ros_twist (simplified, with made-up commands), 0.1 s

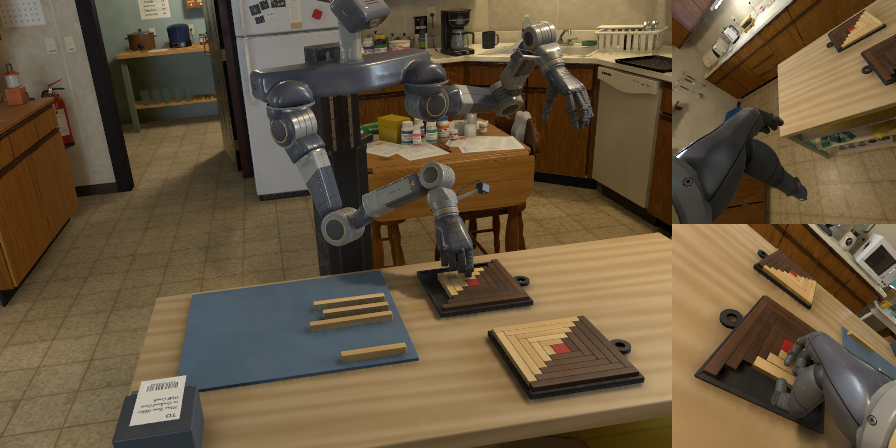R 551 5 19, 2 7 -100, 95 -32 0, 11, tips 17 29 107, 18 65 108, 6 43 73, -10 42 64, -21 39 58. L 393 432 284, 0 0 -100, -100 0 0, 96, tips 15 12 123, 21 -106 124, 4 -106 125, -13 -107 122, -28 -104 102. Base. Camera 1614 -761 696, -85 36 -38, 42 90 -8

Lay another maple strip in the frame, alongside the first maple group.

right_twist: {linear: {x: 0.000, y: 0.003, z: 0.037}, angular: {x: 0.00, y: 0.00, z: 0.00}}
right_gripper: {position: 0.011}
right_thumb: {thumb_x: 0.000, thumb_y: 0.000, thumb_z: 0.000}
right_index: {index_x: 0.000, index_y: 0.000, index_z: 0.000}
right_middle: {middle_x: 0.000, middle_y: 0.000, middle_z: 0.000}
right_ring: {ring_x: 0.000, ring_y: -0.011, ring_z: 0.004}
right_little: {little_x: 0.000, little_y: 0.000, little_z: 0.000}
left_twist: {linear: {x: 0.000, y: 0.000, z: 0.000}, angular: {x: 0.00, y: 0.00, z: 0.00}}
left_gripper: {position: 0.096}
left_thumb: {thumb_x: 0.000, thumb_y: 0.000, thumb_z: 0.000}
left_index: {index_x: 0.000, index_y: 0.000, index_z: 0.000}
left_middle: {middle_x: 0.000, middle_y: 0.000, middle_z: 0.000}
left_ring: {ring_x: 0.000, ring_y: 0.000, ring_z: 0.000}
left_little: {little_x: 0.000, little_y: 0.000, little_z: 0.000}
cmd_vel: {linear: {x: 0.000, y: 0.000}, angular: {z: 0.00}}
